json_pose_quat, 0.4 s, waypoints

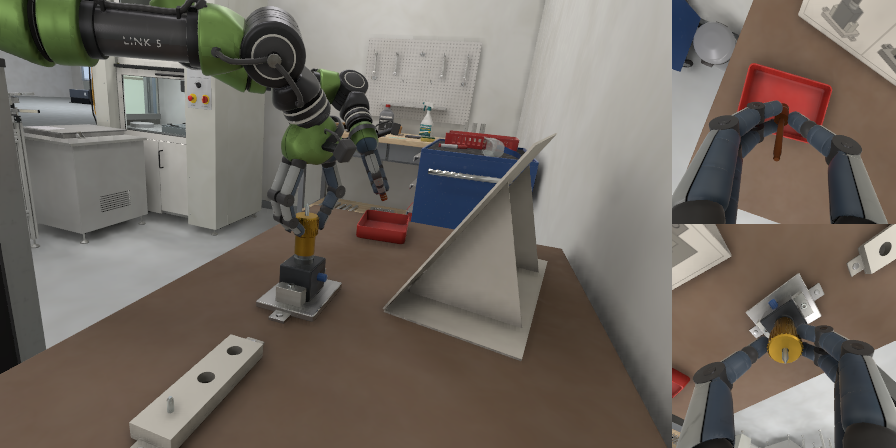R 557 78 121, -1 0 -100, -52 -85 1, 28, tips 0 -23 144, 12 22 146, -12 22 146. L 593 461 107, 41 11 -91, 25 -97 0, 6, tips 0 12 145, 12 -10 146, -12 -11 146. Base. Camera 747 -445 296, -26 92 -30, 95 29 8
{"right": {"position": [0.557, 0.078, 0.121], "rotation": [0.004, 0.962, -0.272, -0.004], "gripper": 0.028, "thumb": [0.000, -0.023, 0.144], "index": [0.012, 0.022, 0.146], "middle": [-0.012, 0.022, 0.146]}, "left": {"position": [0.593, 0.461, 0.107], "rotation": [0.028, -0.969, -0.125, -0.213], "gripper": 0.006, "thumb": [0.000, 0.012, 0.145], "index": [0.012, -0.010, 0.146], "middle": [-0.012, -0.011, 0.146]}, "base": [0.000, 0.000, 0.000]}

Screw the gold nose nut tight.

{"right": {"position": [0.557, 0.077, 0.122], "rotation": [0.001, 0.995, -0.100, 0.000], "gripper": 0.036, "thumb": [0.000, -0.026, 0.144], "index": [0.012, 0.026, 0.146], "middle": [-0.012, 0.026, 0.147]}, "left": {"gripper": 0.000, "thumb": [0.000, 0.008, 0.144], "index": [0.012, -0.007, 0.145], "middle": [-0.012, -0.005, 0.144]}}
